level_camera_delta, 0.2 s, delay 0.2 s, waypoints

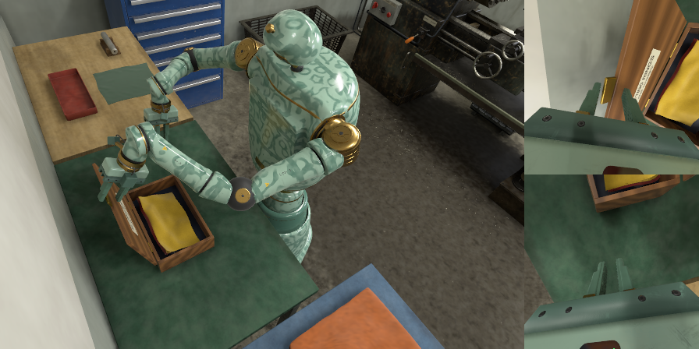R -281 936 924, -4 97 -24, -85 -16 -51, 18. L -340 812 561, -48 82 -31, 70 57 43, 39. Base. Camera 1077, 8 77 64, 99 -10 0

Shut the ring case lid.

R500500500499500501500 L510501507500499500496 B500500500
